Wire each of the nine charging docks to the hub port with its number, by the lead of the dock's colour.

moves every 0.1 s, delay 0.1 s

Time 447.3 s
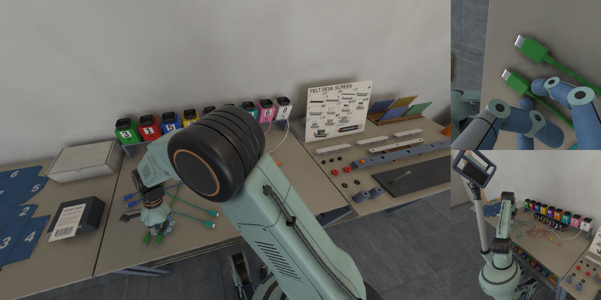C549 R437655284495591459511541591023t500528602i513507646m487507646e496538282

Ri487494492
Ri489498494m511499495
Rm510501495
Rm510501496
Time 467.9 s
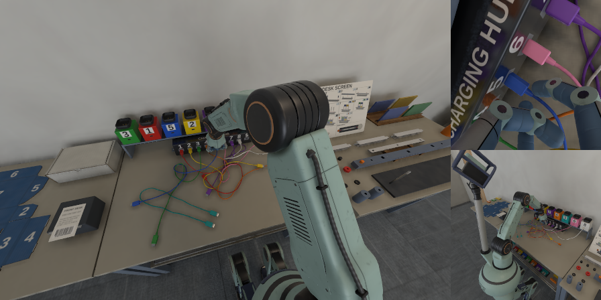C549 R487646385496593536521536409027t500528602i515509644m483509644e522537300

Ri499500502m502499502
Ri498499501
Rm502499501
Ri499499501
hold
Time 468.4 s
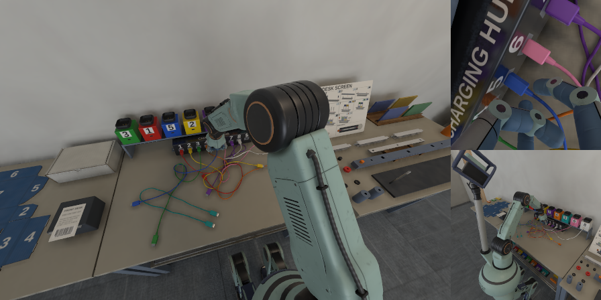C549 R487646385496593536521536409027t500528602i515509646m484509647e522537300

Rm501500500
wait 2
R507484494500506500500
R515471488500513500500
R524477485501524500500
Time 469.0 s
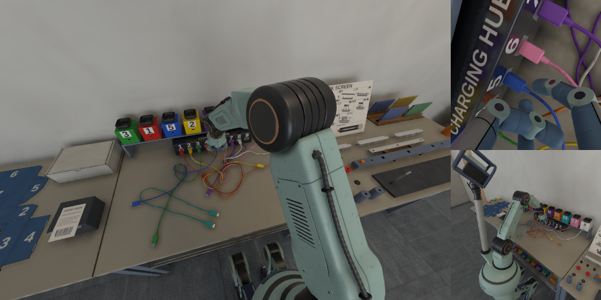C549 R489642383498593536515536408026t500528602i515509647m485509647e523535299

R531492484501533500500
R533499485501538500500
R532500486501540500500
R530501487501541500500
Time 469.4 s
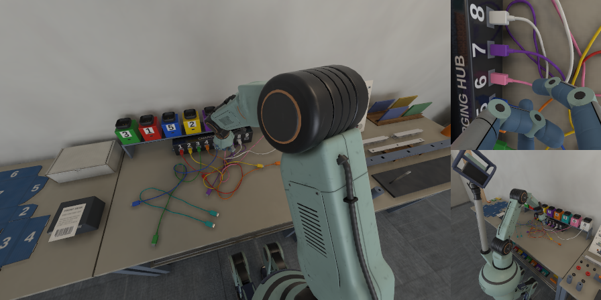C549 R502638376515593534469537412026t500528602i515509647m485509647e526529293

R529501488501541500500
R528501488501541499500
R528501488501540499500
R529501487501540499500
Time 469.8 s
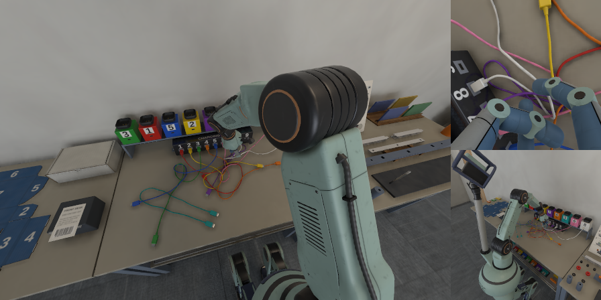C549 R516638370532592521425539447026t500528602i515509647m485509647e527529294

R531502487501540499500
R533505486501537499500
R532509486500532499500
R524517489500522499500
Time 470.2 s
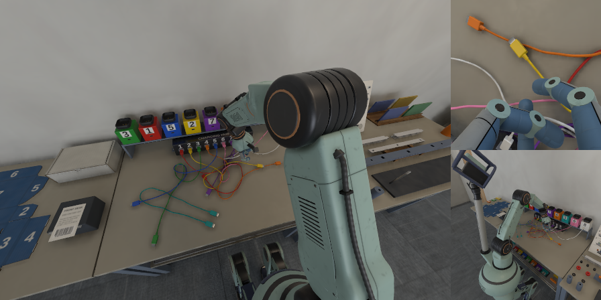C549 R529640363540592502408540497026t500528602i515509647m485509647e529531297

R514523494500511499500
R505517498
hold
R500500500500500500500
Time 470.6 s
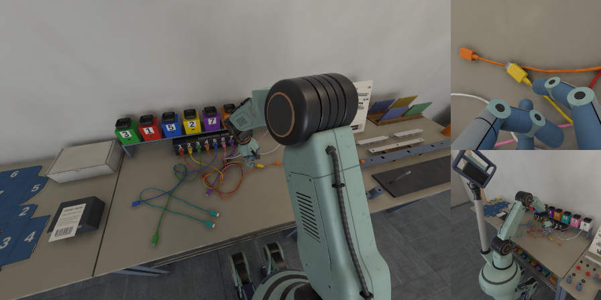C549 R535647361540591495409541511026t500528602i515509647m485509647e531534301

hold
R501501500
R507505503500502503500
R514510505500503505500
R513513504500502504500
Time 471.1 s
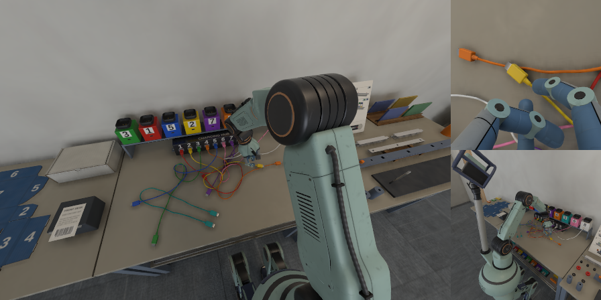C549 R536648361539592495409539512026t500528602i515509647m485509647e532535301

R507514501
R502511500
R501507500
R500504500
